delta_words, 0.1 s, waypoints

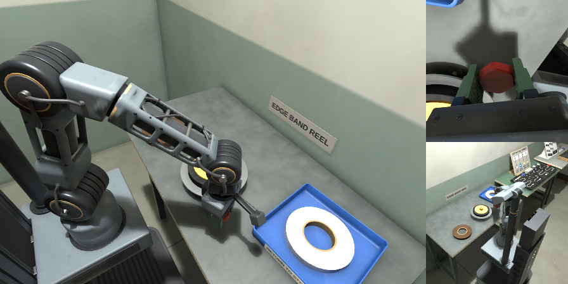R 31 537 327, 0 100 0, -54 0 -84, 45. Base. Camera 1421, 1 67 74, 100 -2 0

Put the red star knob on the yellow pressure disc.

R left 3 up 64 away 30 ccw 7 close 10 B501500500
